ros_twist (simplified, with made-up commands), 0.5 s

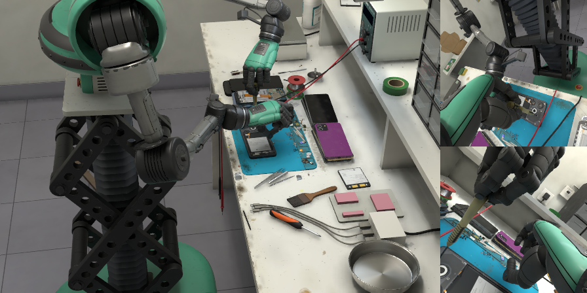R 427 52 814, 60 12 -79, 77 16 62, 15, tips 17 26 106, 17 68 108, 7 44 74, -10 40 66, -21 39 59. L 361 143 888, 2 -4 -100, 62 78 -2, 6, tips 15 -36 124, 23 -56 125, 6 -57 124, -10 -42 58, -22 -41 53. Base. Camera 75 -1509 1888, 9 81 -58, 99 -12 -1

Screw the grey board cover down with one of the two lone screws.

right_twist: {linear: {x: 0.000, y: 0.000, z: 0.000}, angular: {x: 0.00, y: 0.00, z: 0.00}}
right_gripper: {position: 0.015}
right_thumb: {thumb_x: 0.000, thumb_y: 0.000, thumb_z: 0.000}
right_index: {index_x: 0.000, index_y: 0.000, index_z: 0.000}
right_middle: {middle_x: 0.000, middle_y: 0.000, middle_z: 0.000}
right_ring: {ring_x: 0.000, ring_y: 0.000, ring_z: 0.000}
right_little: {little_x: 0.000, little_y: 0.000, little_z: 0.000}
left_twist: {linear: {x: 0.005, y: -0.003, z: -0.005}, angular: {x: 0.04, y: -0.03, z: -1.81}}
left_gripper: {position: 0.000}
left_thumb: {thumb_x: 0.000, thumb_y: -0.003, thumb_z: -0.002}
left_index: {index_x: 0.000, index_y: 0.000, index_z: 0.000}
left_middle: {middle_x: 0.000, middle_y: 0.002, middle_z: 0.000}
left_ring: {ring_x: 0.000, ring_y: -0.001, ring_z: -0.003}
left_little: {little_x: -0.001, little_y: 0.000, little_z: -0.002}
cmd_vel: {linear: {x: 0.000, y: 0.000}, angular: {z: 0.000}}
